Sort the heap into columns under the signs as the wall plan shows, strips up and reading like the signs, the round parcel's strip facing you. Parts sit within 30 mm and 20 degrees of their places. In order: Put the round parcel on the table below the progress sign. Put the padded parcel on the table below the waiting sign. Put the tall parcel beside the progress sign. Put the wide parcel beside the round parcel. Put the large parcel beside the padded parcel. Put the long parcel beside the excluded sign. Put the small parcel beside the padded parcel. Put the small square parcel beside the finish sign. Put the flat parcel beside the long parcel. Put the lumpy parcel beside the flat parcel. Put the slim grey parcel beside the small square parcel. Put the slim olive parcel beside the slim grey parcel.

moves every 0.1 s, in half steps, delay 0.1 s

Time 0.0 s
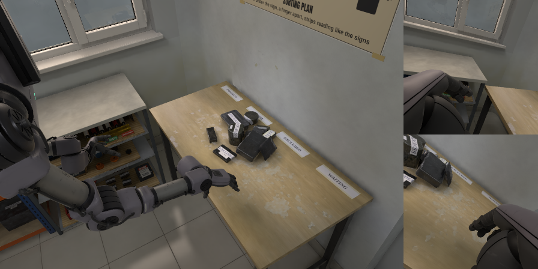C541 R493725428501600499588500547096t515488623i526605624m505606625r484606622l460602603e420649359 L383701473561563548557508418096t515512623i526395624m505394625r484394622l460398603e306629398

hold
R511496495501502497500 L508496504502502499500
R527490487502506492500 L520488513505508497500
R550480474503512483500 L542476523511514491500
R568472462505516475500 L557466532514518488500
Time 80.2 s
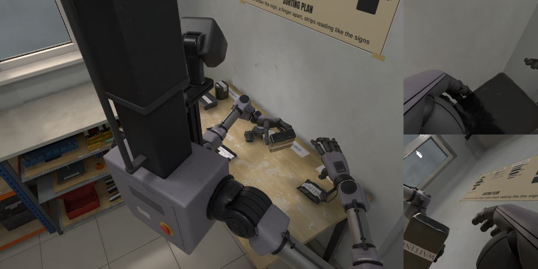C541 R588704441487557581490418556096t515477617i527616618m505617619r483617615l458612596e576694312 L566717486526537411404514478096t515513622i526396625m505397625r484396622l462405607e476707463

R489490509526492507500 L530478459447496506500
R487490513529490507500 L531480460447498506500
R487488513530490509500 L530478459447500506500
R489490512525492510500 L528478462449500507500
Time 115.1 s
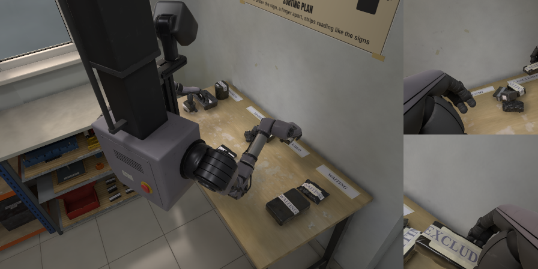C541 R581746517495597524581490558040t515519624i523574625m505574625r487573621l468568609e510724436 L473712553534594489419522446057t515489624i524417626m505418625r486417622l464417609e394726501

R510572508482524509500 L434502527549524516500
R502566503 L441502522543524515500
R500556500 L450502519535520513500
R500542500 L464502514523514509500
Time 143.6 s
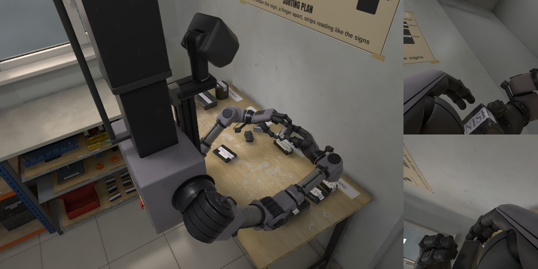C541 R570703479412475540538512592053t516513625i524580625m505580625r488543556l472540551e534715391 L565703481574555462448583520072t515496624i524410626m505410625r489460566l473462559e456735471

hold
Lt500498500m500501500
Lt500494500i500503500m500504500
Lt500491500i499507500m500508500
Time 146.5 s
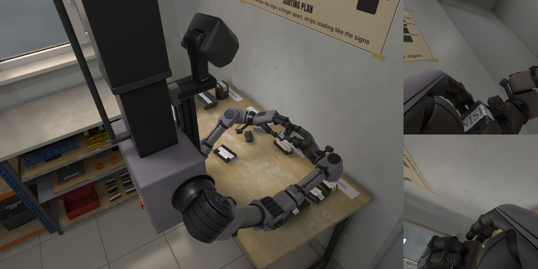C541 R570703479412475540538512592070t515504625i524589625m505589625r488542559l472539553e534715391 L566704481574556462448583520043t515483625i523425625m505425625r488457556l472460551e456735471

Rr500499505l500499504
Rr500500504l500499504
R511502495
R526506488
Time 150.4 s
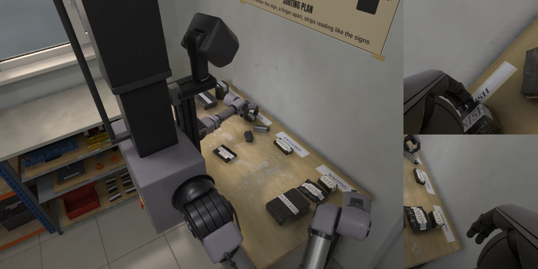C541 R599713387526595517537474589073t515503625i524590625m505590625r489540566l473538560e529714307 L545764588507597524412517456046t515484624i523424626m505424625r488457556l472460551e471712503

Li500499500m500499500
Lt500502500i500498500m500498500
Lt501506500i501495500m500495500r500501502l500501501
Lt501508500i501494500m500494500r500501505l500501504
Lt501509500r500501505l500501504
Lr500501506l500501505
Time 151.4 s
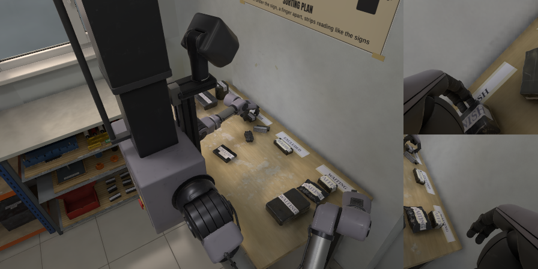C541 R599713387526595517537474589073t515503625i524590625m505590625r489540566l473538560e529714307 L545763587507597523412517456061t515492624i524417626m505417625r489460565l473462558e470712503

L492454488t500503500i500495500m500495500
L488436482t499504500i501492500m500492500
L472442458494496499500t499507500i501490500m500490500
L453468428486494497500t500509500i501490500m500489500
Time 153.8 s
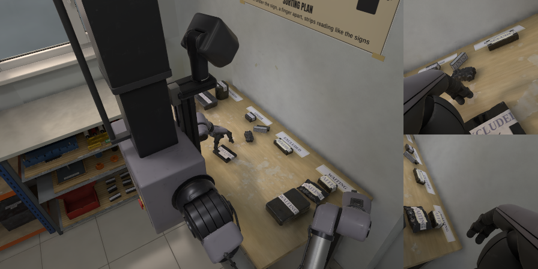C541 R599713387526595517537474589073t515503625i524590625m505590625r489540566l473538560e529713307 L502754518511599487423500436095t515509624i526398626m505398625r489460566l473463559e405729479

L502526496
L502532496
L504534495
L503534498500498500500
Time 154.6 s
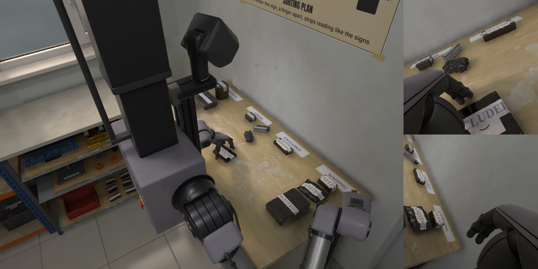C541 R599713387526595517537474589073t515503625i524590625m505590625r489540566l473538560e529713307 L503765517511599487424500435095t515508624i526398626m505398625r489460566l473463559e408733470

hold
Lt500498500m500502500
Lt500495500i500503500m500506500
Lt500492500i499507500m500509500
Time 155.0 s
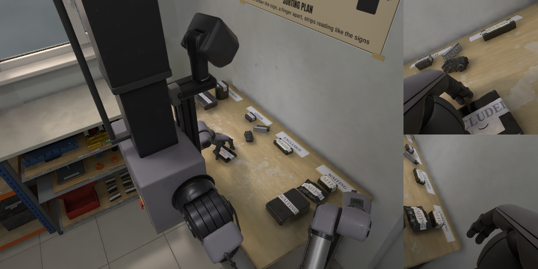C541 R599713387526595517537474589073t515503625i524590625m505590625r489540566l473538560e529713307 L503765517511599487424500435091t515506624i525399626m505400625r489460566l473463559e408733470

Lt500490500i499509499m500511500
Lt500489500i499509499m500511500
Lt500489500i499509500m500511500
Lt500501500m500500501
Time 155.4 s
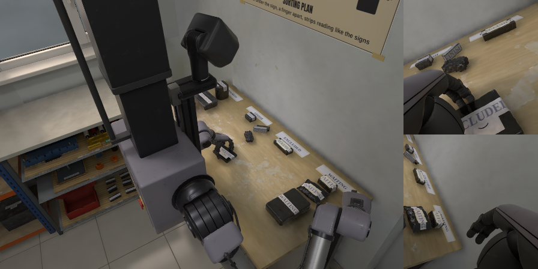C541 R599713387526595517537474589073t515503625i524590625m505590625r489540566l473538560e529713307 L503765517511599487424500435072t515497624i524410625m505410625r489460566l473463559e408733470

Lt500493500i500503500m500503500
Lt501485500i500505500m500505499r500500497l500500498
Lt501478499i500507500m500508499
Li499509500m500509499r500500497l500500497
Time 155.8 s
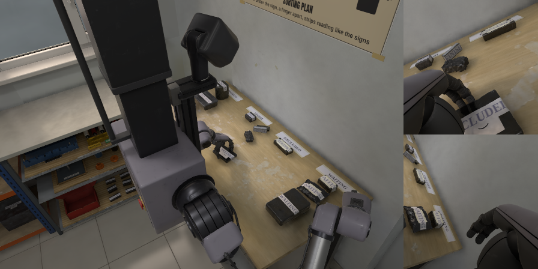C541 R599713387526595517537474589073t515503625i524590625m505590625r489540566l473538560e529713307 L503765517511599487424500435071t515496624i524410625m505410625r489460563l473463558e408733470

Li499510500m500511499r500500497
Ll500500498
Lr500500497l500500498
hold
Lr500499497l500499498
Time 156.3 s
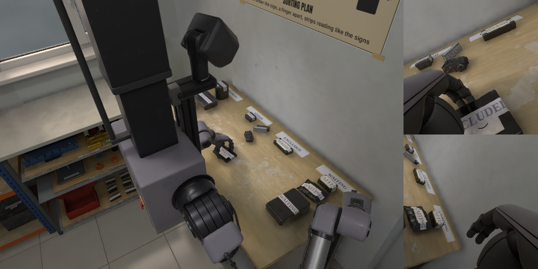C541 R599713387526595517537474589073t515503625i524590625m505590625r489540566l473538560e529713307 L503765517511599487424500435071t514496624i524411625m505410625r489460559l473463554e408733470

hold
L500498500
L500486500t502480499r500499499l500499498
L502466499
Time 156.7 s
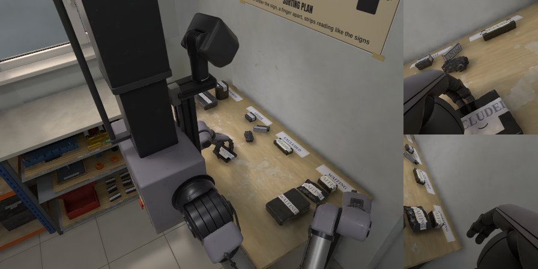C541 R599713387526595517537474589073t515503625i524590625m505590625r489540566l473538560e529713307 L503764517511599487424500435070t515496624i524411625m505410625r488459557l473461553e408733471

L510444501500502500500
L526432500r500499499l500499499
L563448497500506500500
L598476493499510498500
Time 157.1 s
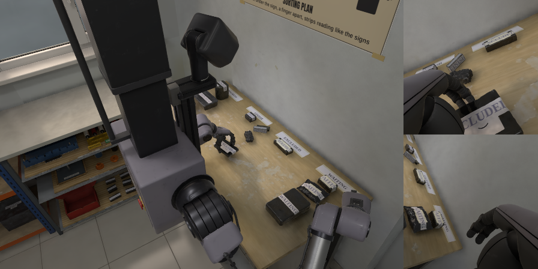C541 R599713387526595517537474589073t515503625i524590625m505590625r489540566l473538560e529713307 L509753517511599487423500437070t515496624i524411625m505410625r488457556l472460551e417735473

R503498498 L619494488497512499500
L619500488500514500500
L618502489501514502500
L616502491500512500500
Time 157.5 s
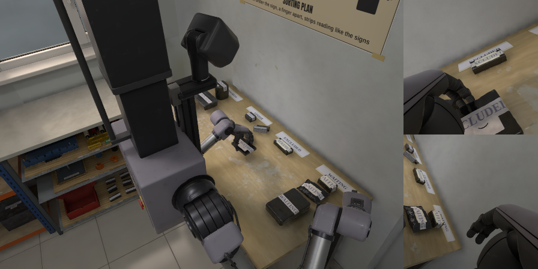C541 R599713387526595517537474589073t515503625i524590625m505590625r489540566l473538560e529713307 L533752515509598485417499444070t515496624i524411625m505410625r488457556l472460551e449737465

L619502491500512500500
L612506491502512499500
L594520493502510499500
L566536495501506497500
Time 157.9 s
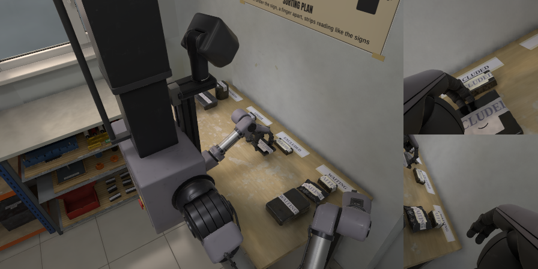C541 R599713387526595517537474589073t515503625i524590625m505590625r489540566l473538560e529713307 L557754513508598484412499452070t515496624i524411625m505410625r488457556l472460551e470731463

L532546498
L510548501500500500500
L498542501
L497530502
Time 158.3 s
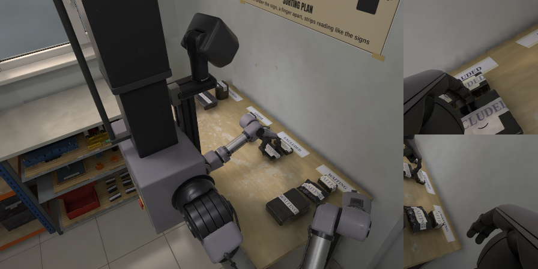C541 R599713387526595517537474589073t515503625i524590625m505590625r489540566l473538560e529713307 L561763513507598484412499453070t515496624i524411625m505410625r488457556l472460551e472730463

L498516501
hold
hold
L498504501500500500500t501485500i499507500m500507500
Lt500495500i500502500m500503500
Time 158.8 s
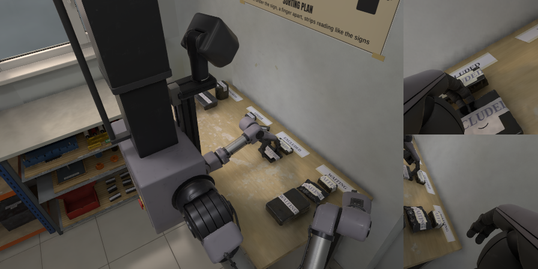C541 R599713387526595517537474589073t515503625i524590625m505590625r489540566l473538560e529713306 L561765513508598484412500453070t515496624i524411625m505410625r488457556l472460551e471731463

Lt500501500i500499500m500499500
hold
Li500499500m500498500
Lt500499500i500499500
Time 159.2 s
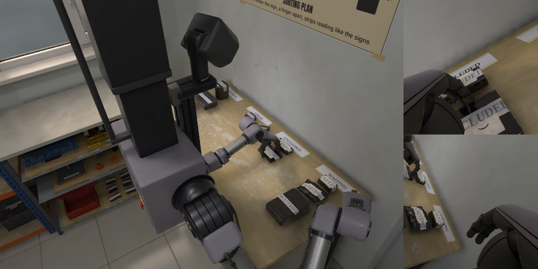C541 R599713387526595517537474589073t515503625i524590625m505590625r489540566l473538560e529713306 L561765513509598484412500453074t515499624i524409625m505410624r488457556l472460551e471731463

Lt500502500i500497500m500496500
Lt500506500i501494500m500491501r500501503l500501502
L500502500t500506500m500490501r500501505l501502505
Lt500503500m500491501r500501505l501502506
Lm500493500r500501505l500501505
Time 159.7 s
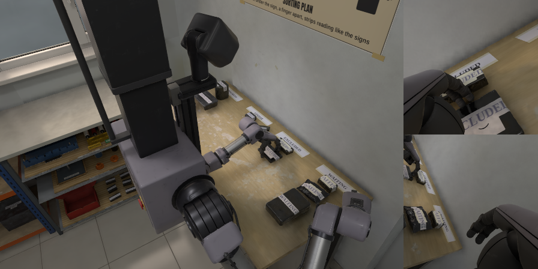C541 R599713387526595517537474589073t515503625i524590625m505590625r489540566l473538560e529713307 L561765513509598484412500453086t515504624i525404625m505403625r488458559l473462554e471731463

Lt500499500m500495500r500501505l500500504
L499500498r500501504
L498488501
L498470504t500497500i500503500m500501500
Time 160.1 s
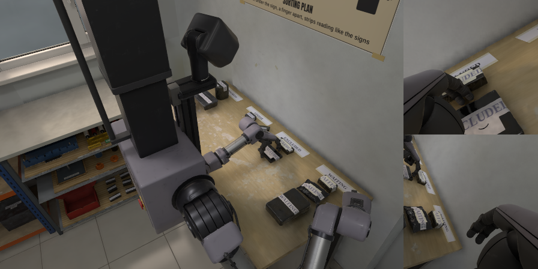C541 R599713387526595517537474589073t515503625i524590625m505590625r489540566l473538560e530713307 L561765513508598484412500453088t515503624i525403625m505398625r489460565l473462559e471731463

L497446509t500493500i499507500m500507500r500500501
L489434517503504498500m500511500
L466444539514514496500t500494500i499506500m500512500
L443462562524524493500t500498500i500502500m500502500
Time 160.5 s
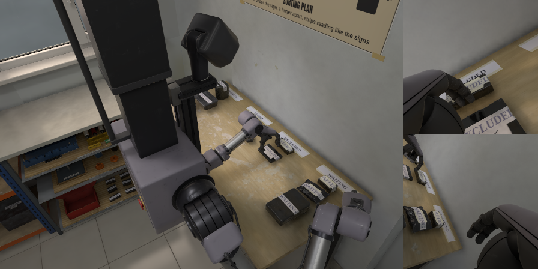C541 R599713387526595517537474589073t515503625i524590625m505590625r489540566l473538560e530713306 L559754516509599486411502455074t515497624i524410625m505407625r489460566l473462559e470731467

L428474576529530493500t500492500i500505500m500501500r500500499
L428476579532532493500t500498500i500502500m500502500r500501500
L429476578533532495500t500497500i500502500m500505500
L431482574531530496500i500501500m500505500
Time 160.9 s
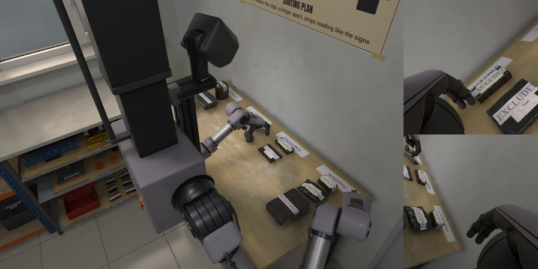C541 R599713387526595517537474589073t515503625i524590625m505590625r489540566l473538560e530713306 L545748532513599506404514477065t515492624i524414625m505411625r489460566l473462559e452732483

L449506557522522497500
L472528540513514498500r500499500
L493538522506506498500
L501534509
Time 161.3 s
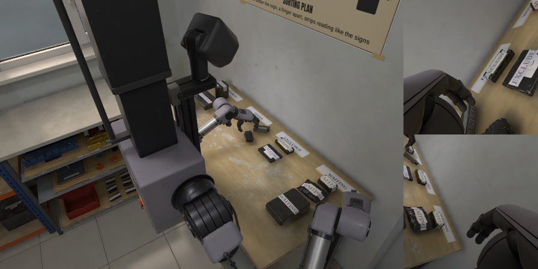C541 R599713387526595517537474589073t515503625i524590625m505590625r489540566l473538560e529713306 L536750543516597518402517493062t515491624i524415625m505414625r489460566l473462559e441730491

L504520502
hold
hold
hold
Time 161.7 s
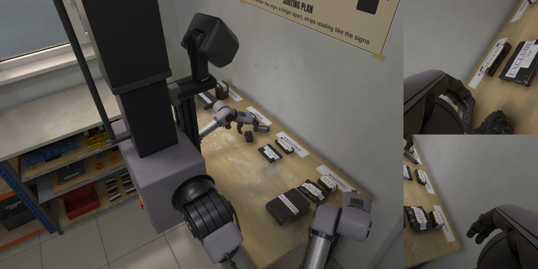C541 R599713387526595517537474589073t515503625i524590625m505590625r489540566l473538560e529713306 L536753544516597518402518493062t515491624i524415625m505414625r489460566l473462559e441730490

L500508500
L501516502
L504526502501500502500
L506530506
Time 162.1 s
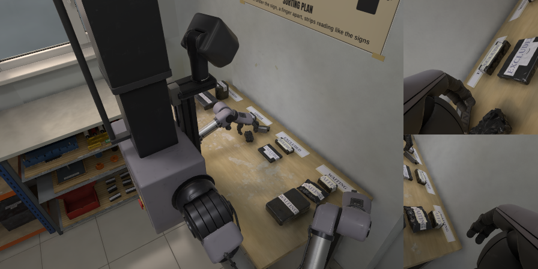C541 R599713387526595517537474589073t515503625i524590625m505590625r489540566l473538560e530713307 L537756544516597519402517493062t515491624i524415625m505414625r489460566l473462559e442730489

L506534506
L506532506
L505528504
L504522502
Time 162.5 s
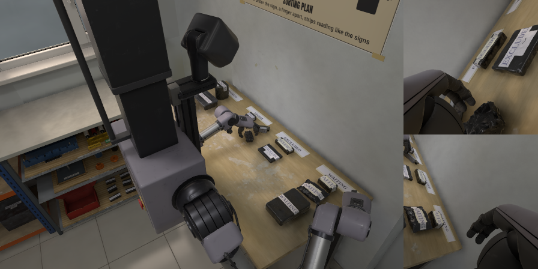C541 R599713387526595517537474589073t515503625i524590625m505590625r489540566l473538560e530713307 L538763546515597519402517494062t515491624i524415625m505414625r489460566l473462559e444731488

L501512502
hold
Lt500495500i500504500m500503500
Lt500492500i499508500m500507500
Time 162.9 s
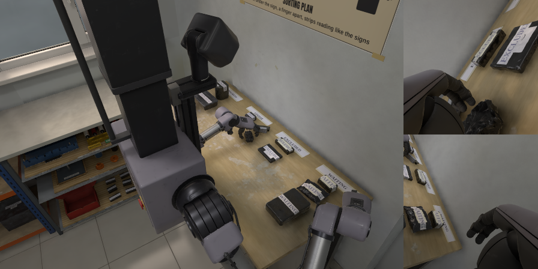C541 R599713387526595517537474589073t515503625i524590625m505590625r489540566l473538560e529713307 L538764546515597519402517493061t515492624i524416625m505415625r489460566l473462559e444731487

Lt500489500i499510500m500510500
Lt500487500i499511500m500511500
Lt500489500i499511500m500511500
Lt500490500i500504500m500505500
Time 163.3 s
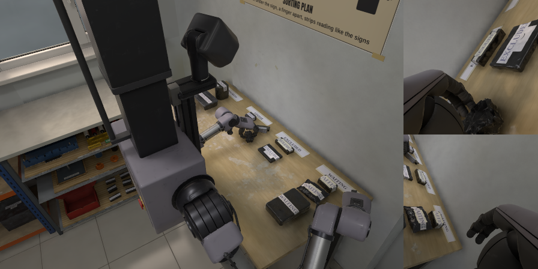C541 R599713387526595517537474589073t515503625i524590625m505590625r489540566l473538560e529713307 L538764546515597519402517493036t514480624i523429625m505428625r489460566l473462559e444731487

Lt501498500i500504500m500505500
Lt501497500
Lt501496500
hold
Li500502499m500502499
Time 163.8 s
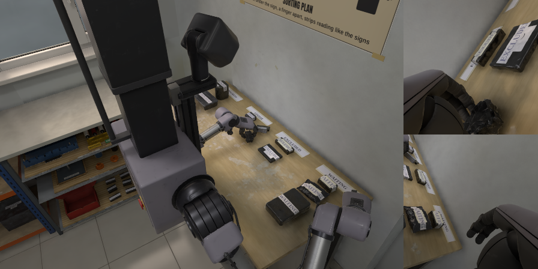C541 R599713387526595517537474589073t515503625i524590625m505590625r489540566l473538560e530713307 L538764546515597519402517494030t514477624i522432625m505432626r489460566l473462559e444731487

Lt501491498i500506499m500506498r500500498l500500498
Lt502486496i499508498m500508497r500500497
Lt501486497r500500497l500500497
Lt501491498m500505499r500500497
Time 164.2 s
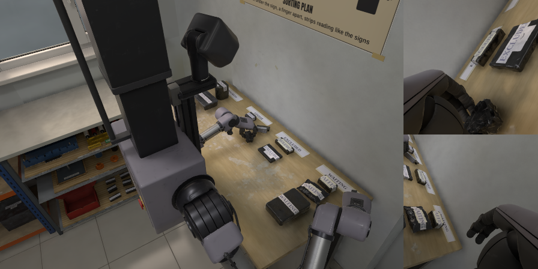C541 R599713387526595517537474589073t515503625i524590625m505590625r489540566l473538560e529713306 L538764546515597519402517493020t515471623i522436625m505436624r489460564l473462558e444731487

Lt500498500i500502500m500502500r500500497l500500498
Lt500501500m500501500r500500497l500500498
Li500501500m500501500r500499497l500499498
Li500502500
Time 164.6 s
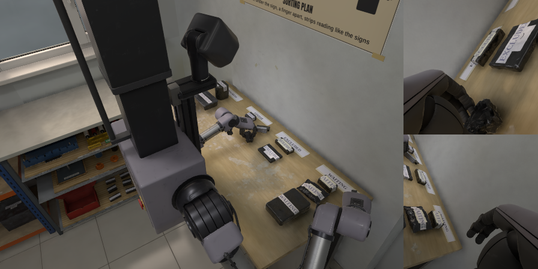C541 R599713387526595517537474589073t515503625i524590625m505590625r489540566l473538560e530713307 L538764546515597519402517493021t515472624i522436625m505437624r489459560l473462555e444731487

Lt500497500r500499500
Lt500497500r500500501
Lt500498500m500501500r500500502l500500501
Lr500501502
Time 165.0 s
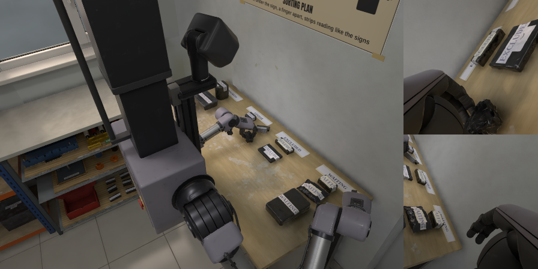C541 R599713387526595517537474589073t515503625i524590625m505590625r489540566l473538560e529713306 L538764546516597519402517493022t515473624i522435625m505436625r488459560l473461554e444731487

L500492500t500499500r500501502l500501502
L500480500i500501500r500501502
L500460500l500500502
L500444500r500500502
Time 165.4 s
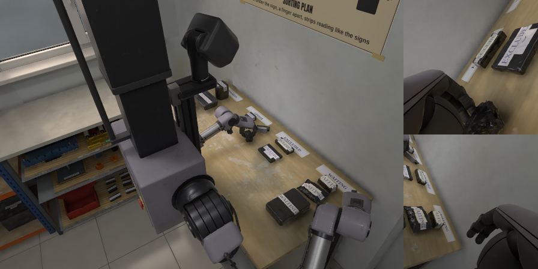C541 R599713387526595517537474589073t515503625i524590625m505590625r489540566l473538560e530713307 L538760546515597519402517493024t515474625i522435626m505436625r489460562l473462556e444731488

L500434500
L500432500t500498500l500501501
L501440502r500500501
L501454502
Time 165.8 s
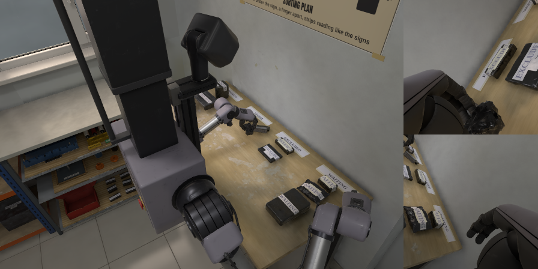C541 R599713387526595517537474589073t515503625i524590625m505590625r489540566l473538560e530713306 L538747546516597519402517493025t515475625i522435626m505436625r489460564l473462558e444728492

L500472500
Li500502500l500500501
hold
hold
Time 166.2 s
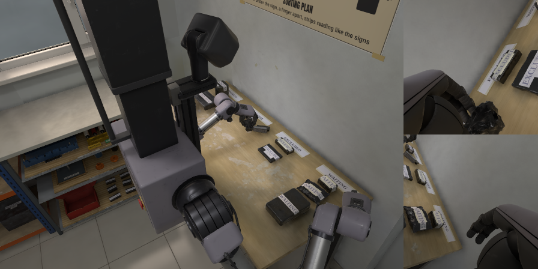C541 R599713387526595517537474589073t515503625i524590625m505590625r489540566l473538560e529713306 L538743546515597519402517493024t515475625i522435626m505436625r489460564l473463558e445728493

Lm500502500
B500502502
B502509508
Li500502499 B504520516
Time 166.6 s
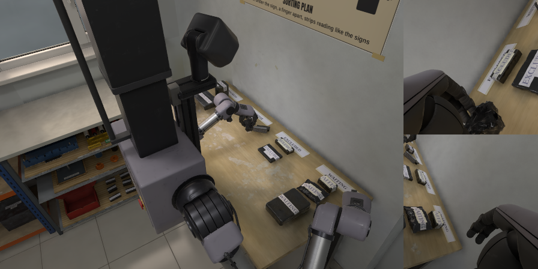C541 R599713389526595517536474590073t515503625i524590625m505590625r489540566l473538560e530713308 L536743547515597519402517493024t515475625i522436626m505436626r489460564l473463559e443728495

Lt501497499 B507533526
B508544534
B509553542
B510558547
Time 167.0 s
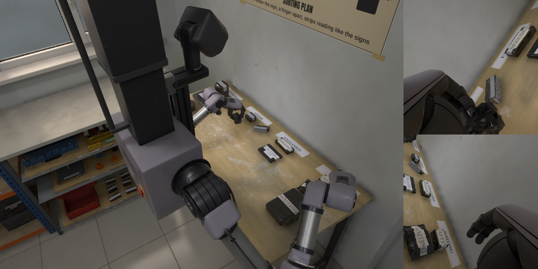C541 R593713420524595520528474593073t515503625i524590625m505590625r489540566l473538560e532713333 L516743571514597520403517483024t515475624i522436625m505437626r489460564l473463559e429728510

Lt500497500 B511563551
B511566553
B511568554
B511566553
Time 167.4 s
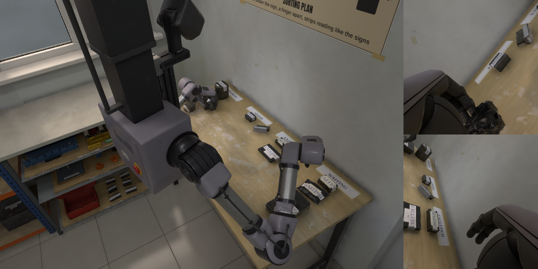C541 R579713467520595523513474596073t515503625i524590625m505590625r489540566l473538560e532713372 L479743605510597522407517469024t515475625i522436625m505437626r489460564l473463559e402728531

B510562550
B510557546
B509549540
B507540533
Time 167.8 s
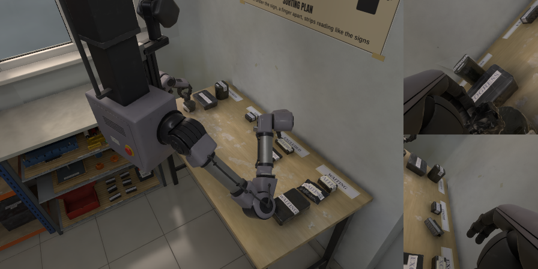C541 R559713507517595526500474597073t515503625i524590625m505590625r489540566l473538560e526714406 L442743631507597523412517456024t515475625i522436625m505437626r489460564l473463559e376728546

B505530524
B503518514
hold
hold
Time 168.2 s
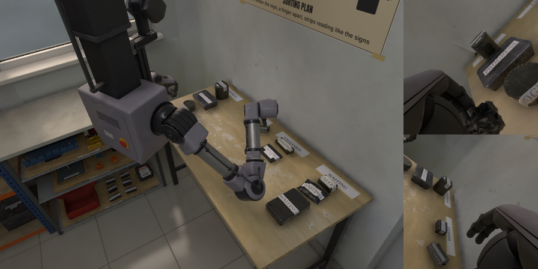C541 R550713521516595526495474596073t515503625i524590625m505590625r489540566l473538560e522714418 L427743638506597524414517452024t515475625i522436625m505437626r489460564l473463559e366728551

B500500500
Rt500498500i500502500m500503500 L500498500
R496500505501500502500t500495500i501506500m500506500 L495484503
R498496504502502503500t500491500i501509500m500509500 L502470499496498498500
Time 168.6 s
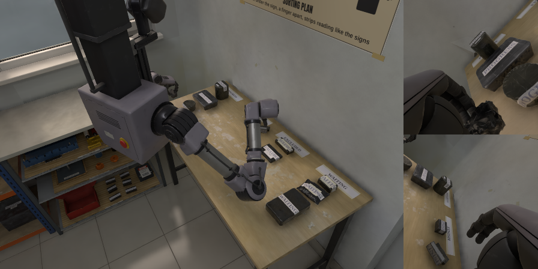C541 R551713521515595527495474596078t515500625i525593625m505593625r489540566l473538560e523713418 L427742638506597524414517452024t515475625i522436625m505437626r489460564l473463559e366727551

R501492502503504505500t500490499m500510500 L522468483485494491500
R501492504504504507500t500491498i501509499m500510500 L541470471473490484500
R497490507507506510500 L553474460462486479500
R497486509506508513500 L561474455455484475500
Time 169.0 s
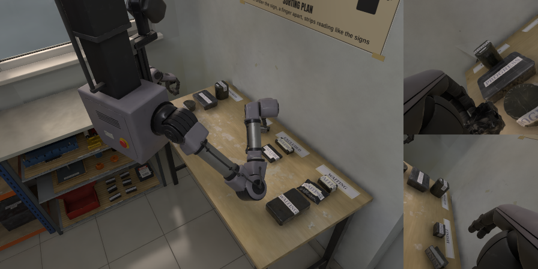C541 R550711522512595529500471596096t515489623i526605625m505605625r489540566l473538560e523713418 L435736632515599508419516443024t515475625i522436625m505437626r489460564l473463559e370727553

R497482509508508516500 L565478450452484474500
R498482511509510518500 L565478453453486476500
R496480512510512519500 L567480449450486478500
R495478515512512521500 L567480449448488479500
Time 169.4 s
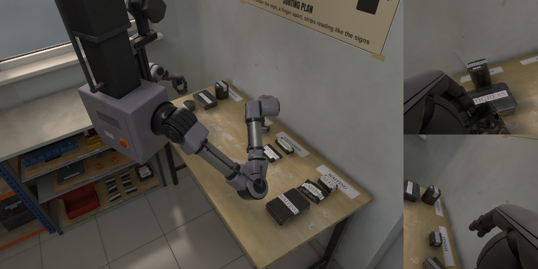C541 R549707524502594534511466593096t515488623i526606624m505606625r489540566l473538560e524712418 L450731620533591476429507430024t515475625i522436625m505437626r489460564l473463559e379727553

R495478515510510522500 L567480449449488481500
R496478512510512522500 L568480448447488482500
R496478512510512522500 L570482447447490485500
R494478513508512523500 L570480447447492485500
